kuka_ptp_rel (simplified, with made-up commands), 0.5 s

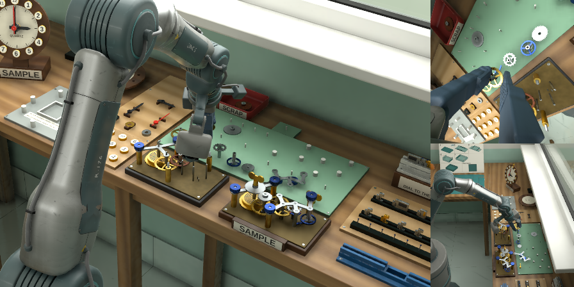R joints 6 24 104 12 32 -117, 642 -38 62, 36 8 -93, -91 -19 -37, 22. Torso joints 25. Base. Camera -617 -439 934, 79 24 -56, 32 -95 5

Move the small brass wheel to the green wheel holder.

PTP_REL {A1 -1.84, A2 9.46, A3 -11.17, A4 -10.10, A5 -0.17, A6 21.81}
GRIP(14.2)
